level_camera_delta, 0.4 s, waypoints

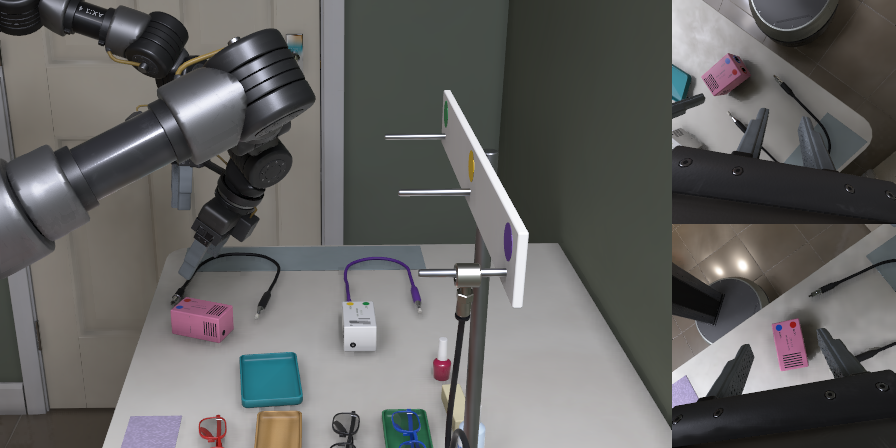R -206 600 1303, -47 86 18, 36 0 93, 76. L -260 571 1467, -4 95 -30, -38 26 89, 36. Camera 730, 0 38 92, 100 0 0

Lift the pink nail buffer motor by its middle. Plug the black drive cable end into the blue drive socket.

R500519500500500500500 L498535485487595467500
